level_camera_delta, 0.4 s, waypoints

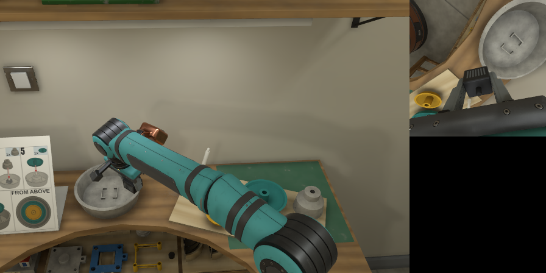R -199 881 842, 10 97 23, -82 -5 58, 45. Camera 1034, 2 64 77, 100 -3 0

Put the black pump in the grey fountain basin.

R414553559504442504490
